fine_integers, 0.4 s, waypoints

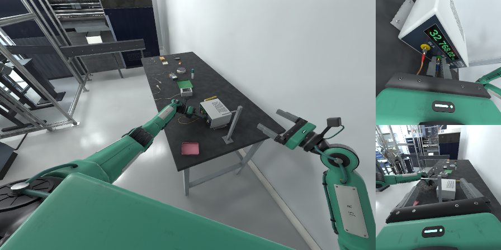R 565 -194 303, 64 77 -7, 77 -63 12, 110. L 786 108 38, 17 -91 -37, -54 -40 74, 12. Camera 132 22 656, 65 19 -74, 28 -96 0
56458,-19408,30266,-17470,-9580,-17255,11000,78632,10778,3791,19337,-4566,5440,1244

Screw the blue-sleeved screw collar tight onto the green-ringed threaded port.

56394,-19370,30304,-17457,-9593,-17268,11000,78476,10700,4044,20816,-7401,8201,13
